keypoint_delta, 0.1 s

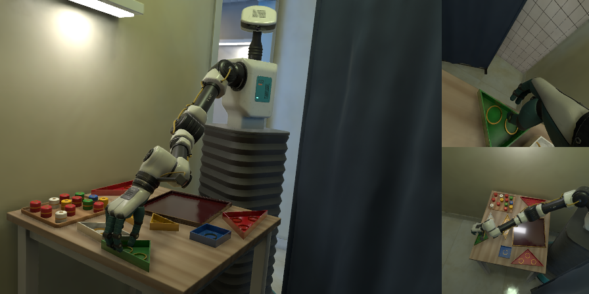R -205 364 765, -3 100 -5, -56 -6 -82, 25, tips 15 27 124, 24 67 125, 6 67 125, -10 40 66, -22 39 59. Base. Camera 1206, 1 14 99, 100 -9 0

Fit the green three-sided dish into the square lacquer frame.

R500518499495499492506500507t500505500i500495500m500495500r500500499l500500500 B500500500
